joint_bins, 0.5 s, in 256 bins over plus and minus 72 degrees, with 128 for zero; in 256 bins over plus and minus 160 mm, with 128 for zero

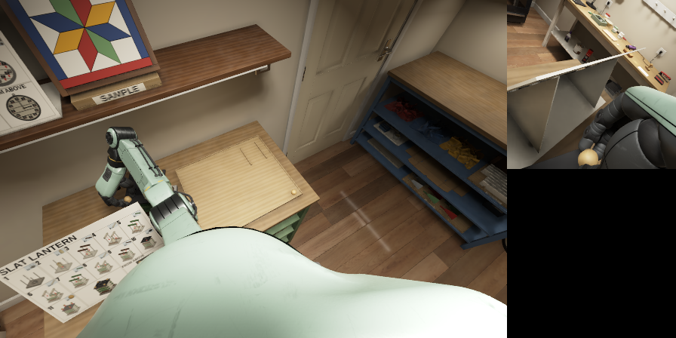R joints -21 41 58 37 -103 -93, 596 324 188, 0 0 -100, -52 85 0, 15, tips 19 39 149, 31 72 150, 8 73 150, -13 48 76. Torso joints 818. Base. Camera 98 -23 936, 52 -18 -83, -33 -95 0

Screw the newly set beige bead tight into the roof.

127 102 173 114 155 201 1 128 128 128 128 128 128 128 128 128 128 129 124 128 128 128 128
